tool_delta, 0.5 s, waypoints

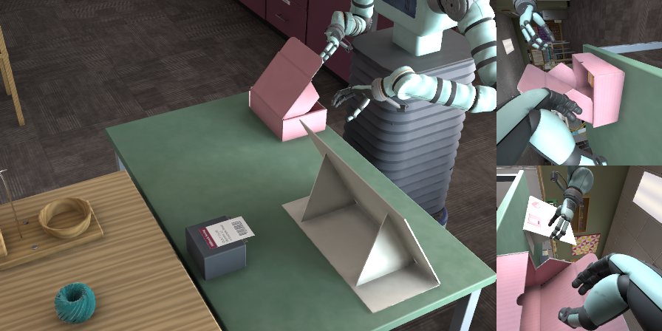R 231 941 1855, -63 59 -50, 13 -56 -82, 30, tips 13 18 105, 18 61 105, 3 61 105. L 276 964 1581, -70 67 -25, 41 8 -91, 63, tips 13 -2 104, 18 -78 105, 3 -77 105. Base. Camera 1901, 0 59 81, 100 0 0

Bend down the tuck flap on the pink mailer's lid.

R501504499499503505499t500500500i500500500m500500500 L491501505500506499506t500504500i500497500m500497500 B500500500
